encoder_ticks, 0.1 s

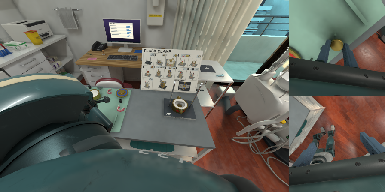R joints -14 134 41 95 -45 103 -148, 373 -303 476, 0 0 -100, 0 -100 0, 110. L joints 96 129 -128 133 -117 69 -13, 145 447 35, 0 0 -100, -41 -91 0, 31. Torso joints 495. Base. Head 42 45. Camera 90 55 545, 52 47 -71, 67 -74 0
1887,3571,2516,3125,1538,3217,362,110,3141,3517,589,3566,712,2837,1895,31,495,0,0,2048,2527,2560

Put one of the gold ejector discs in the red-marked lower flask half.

1887,3570,2516,3125,1538,3217,362,110,3127,3549,709,3617,789,2921,1883,27,495,0,0,2048,2527,2560
